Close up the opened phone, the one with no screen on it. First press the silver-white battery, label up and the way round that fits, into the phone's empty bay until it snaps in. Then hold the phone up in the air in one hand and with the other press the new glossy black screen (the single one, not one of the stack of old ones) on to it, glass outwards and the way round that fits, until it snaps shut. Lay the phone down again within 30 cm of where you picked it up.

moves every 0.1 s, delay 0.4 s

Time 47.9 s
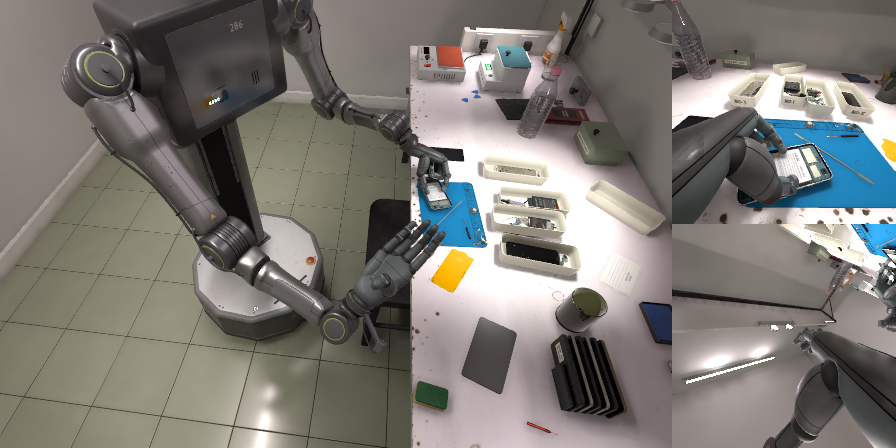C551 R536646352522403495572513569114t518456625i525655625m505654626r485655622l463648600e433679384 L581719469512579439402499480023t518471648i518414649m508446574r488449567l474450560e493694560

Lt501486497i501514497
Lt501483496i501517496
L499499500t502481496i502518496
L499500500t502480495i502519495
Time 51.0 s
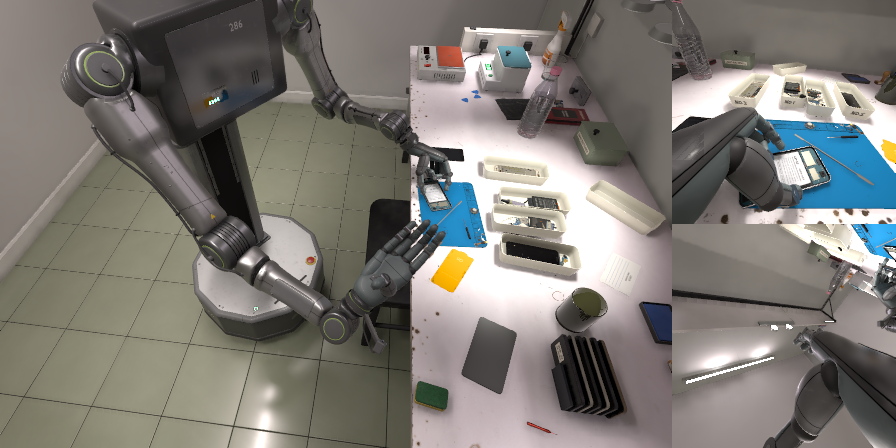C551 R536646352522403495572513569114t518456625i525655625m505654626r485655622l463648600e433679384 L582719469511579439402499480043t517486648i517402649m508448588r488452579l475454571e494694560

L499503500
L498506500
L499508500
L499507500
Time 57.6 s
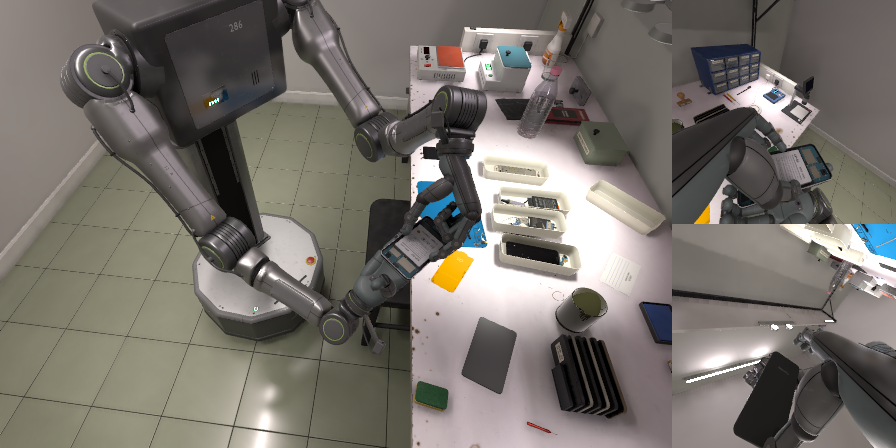C551 R536646352522403495572512569114t518456625i525655625m505654626r485655622l463648600e433679384 L539636351440570462433481572032t518478648i519410649m508447574r488449567l474451561e527651450

R500498502 L500499502
L500499503
hold
hold
R499499502
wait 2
R499496501501500500500t500503501i500496503m500498502r500498502l501499501
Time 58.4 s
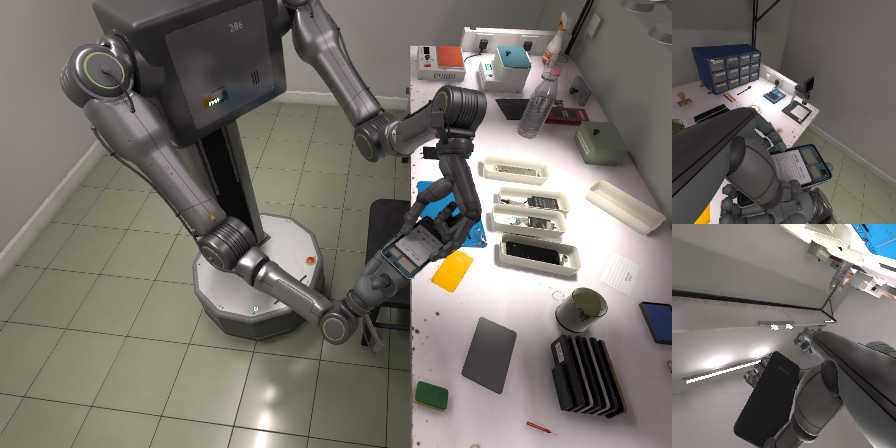C551 R536646352522403495572512569114t518456625i525655625m505654626r485655622l463648600e433679384 L539636352440570462433481572032t518478648i519410649m508447574r488449567l474451561e527652450

R500494501t500502502i500497502m500500501r500497503
R501490500501501501500t500510507i500493504m500497501r500497503
R502487500502501502500t500502501i500499501m500498502
R502485499502501502500t500506504i500497502m500498501
R503485499502501503500t500497498i500502500m500499502
R503486499m500500501
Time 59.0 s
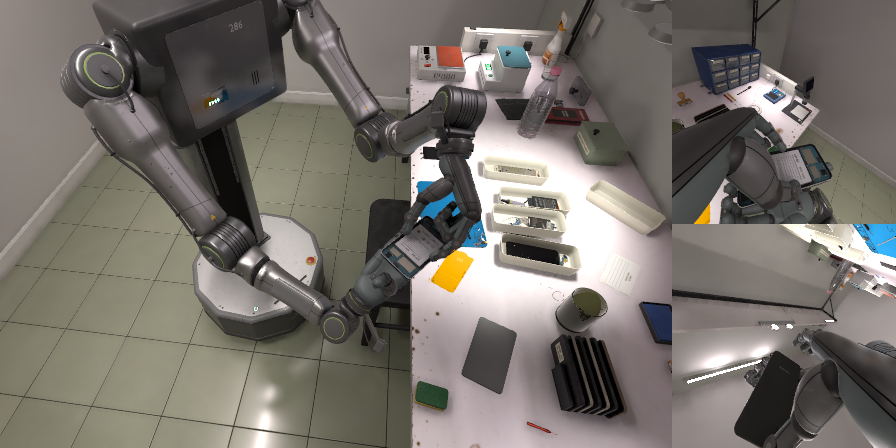C551 R537645352522403494572512569114t518462629i525649629m505652627r485652625l465645604e433680384 L539636352440570462433481572032t518478648i519410649m508447574r488449567l474451561e527652450

R502489500501500502500
R501492500
hold
hold
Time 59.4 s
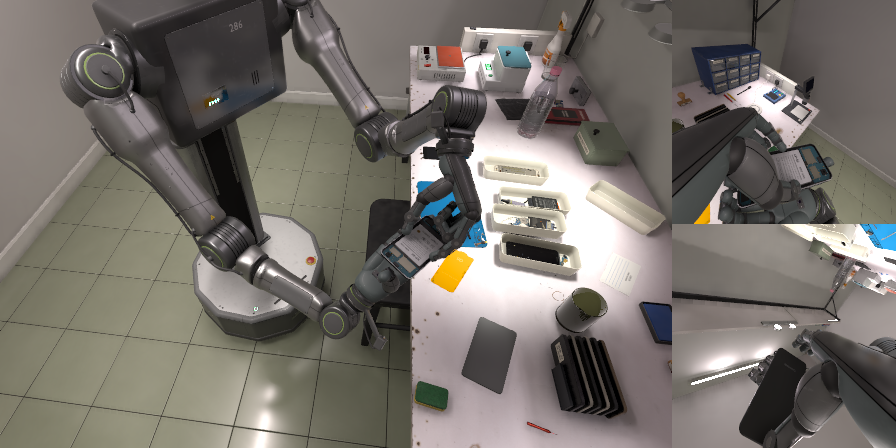C551 R538641351525404492572513568114t518461629i525651629m505651629r485652625l465645604e432681385 L539636352440570462433481572032t518478648i519410649m508447574r488449567l474451561e527652450

Rt500503502i500497502m500498502r500499502l501497503
Rt500505506i500494505m500495505r500495505l502494506
Rt500509508i500491508m500491507r500492507l502492508
Rt500511509i500489509m500490509r500489509l500492507
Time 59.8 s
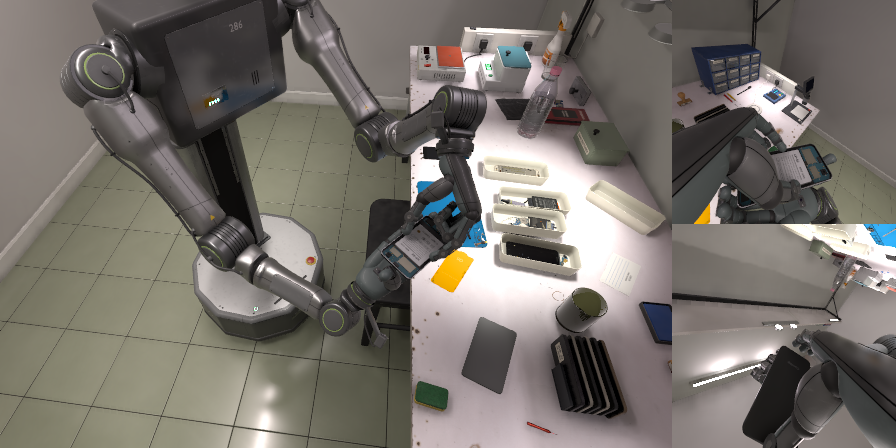C551 R538639351526404491572513568114t518460628i525651629m505651629r485652625l465645604e432681385 L539636352440570462433481572032t518478648i519410649m508447574r488449567l474451561e527652450

Rt500510507i500489509m500489509r500489509l500494505
Rt500506504i500491506m500489508r500489508l500495504
Rt500496498i500497501m500499500r500494504l500499501
Rt500506502i500492502m500498498r500497501
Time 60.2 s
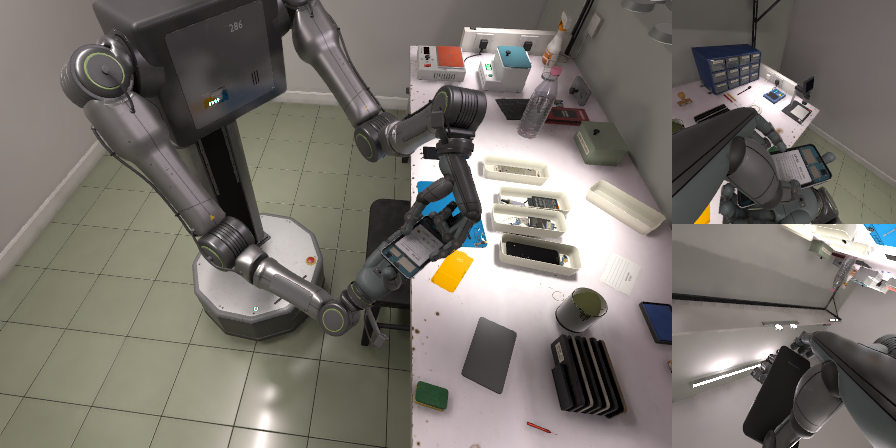C551 R538639351526404491572513568114t518469636i525642637m505643637r485644632l467636613e432681385 L539636352440570462433481572032t518478648i519410649m508447574r488449567l474451561e527652450

Rt500522509i500486504m500495499r500496501
Rt501534512i500481506m500491501r501495502
Ri500481506m500491502r501495502
Rt500536509i500475509m500486505l500497502
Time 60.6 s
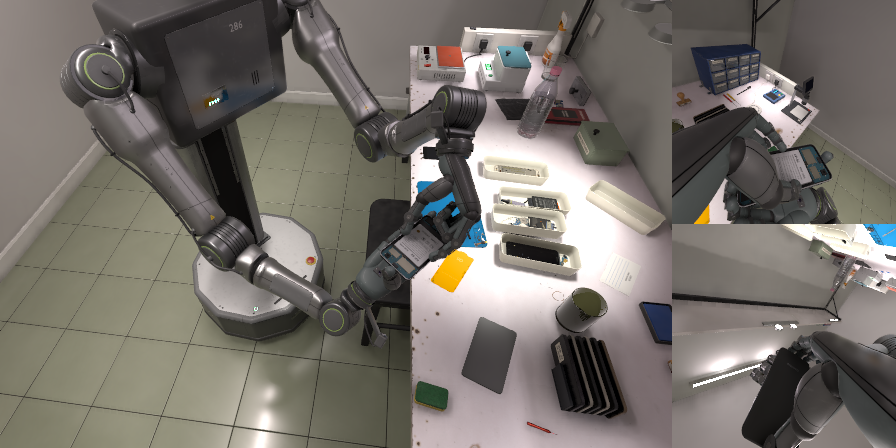C551 R539639351526404491572513568114t518469637i525638639m505638641r485637638l467632616e432681385 L539636352439570462433481572032t518478648i519410649m508447574r488449567l474451561e527652450

Rr500494502l500495503
Rt499535508m500485505
Rr501494502
hold
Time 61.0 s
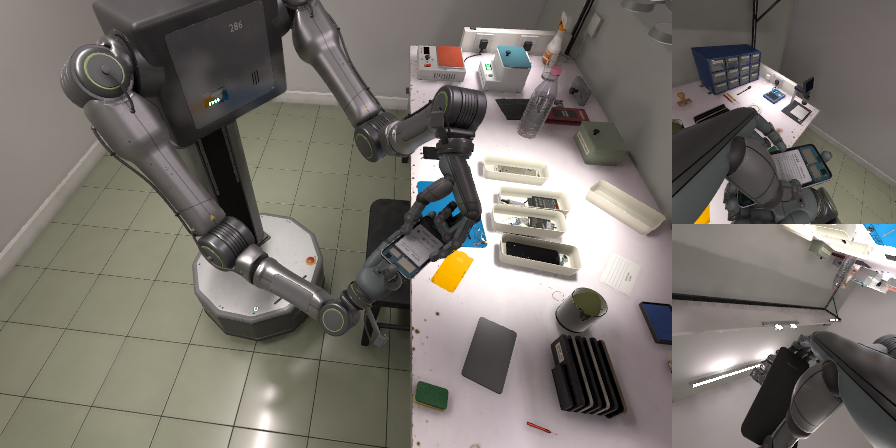C551 R538640351526404491572513568114t519475640i525638640m505638641r485637638l467630618e432681385 L539636352440570462433481572032t519478648i519410649m508447574r488449567l474451561e527652450

hold
Lt501480496i501520496m500500501
Lt500490498i500510498m500501506r500501504l500500503
Lt499502500i499499500m500502509r500502505l501502508
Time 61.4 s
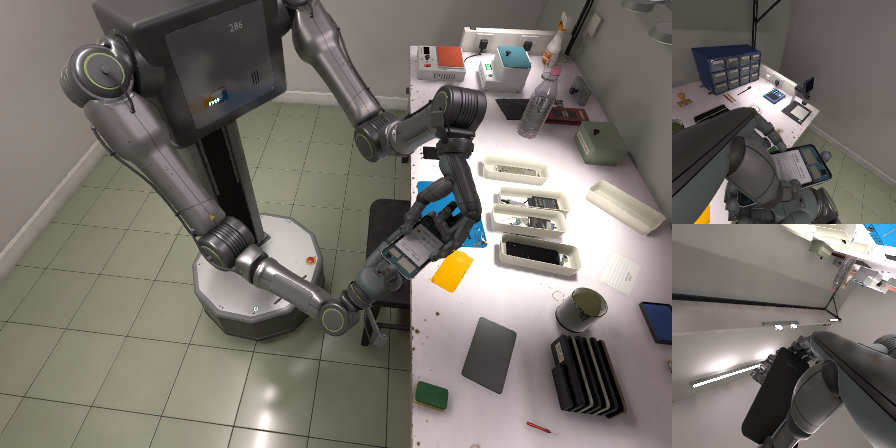C551 R538640351526404491572513568114t518475640i525638641m504637642r485637638l467627619e432681385 L539636352440570462433481572032t518478648i519410649m508447574r488449567l474451561e527652450

Lt499506500i499495500m500500507r500502506l501501506
Lt499507500i499494500m500500508l501501503
Rt498535508m501486502 Li499494500m500500506r500500502l500500502
Lt500502500i499496500r500500502
Lr500500502l500500502
Lr500500502
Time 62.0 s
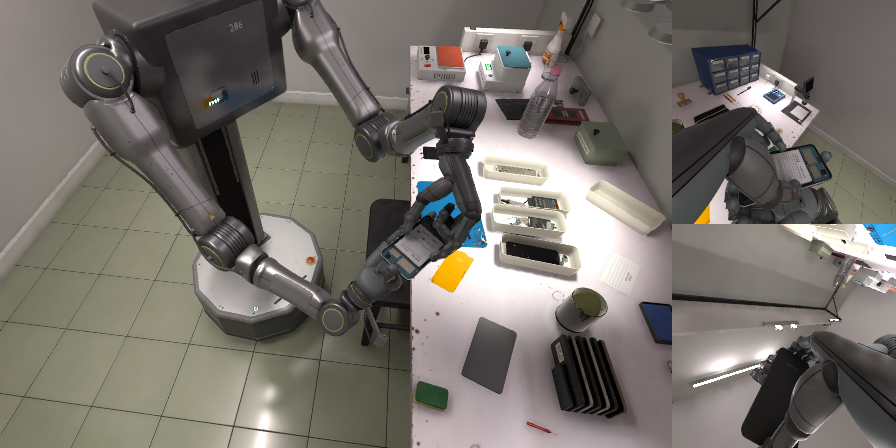C551 R538640351526404491572513568114t519474640i525637641m505637642r485637638l467627619e432681385 L539636352440570462433481572036t518481648i518408649m508448583r488451573l474452567e527652450

L499499500r500500502l501501501
L500498500r500500502
L500495500r500500502l501501501
L501492500i500501500r500501502
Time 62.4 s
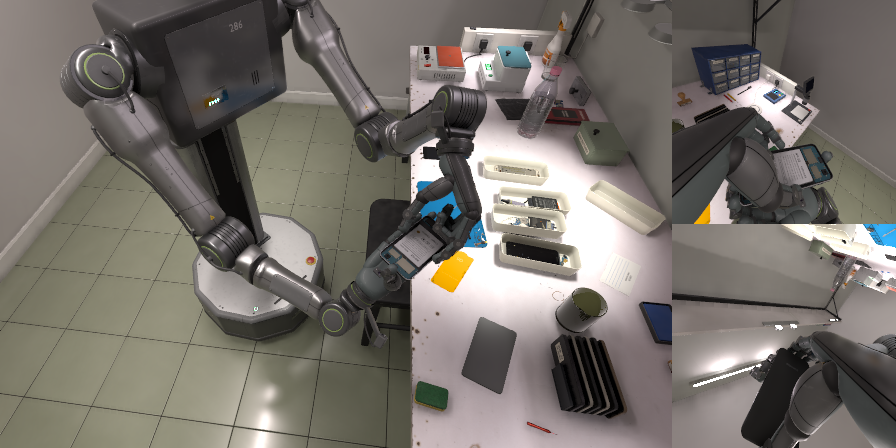C551 R538639351526404491572513568114t518474640i526637641m505637642r485637638l467627619e432681385 L539636352440570462433481572041t518485648i517403649m508448588r488452576l474453569e527652450

L501489500i500502500
Rt500536509i498476507m500487503 L503488502
L506488505
L513488512
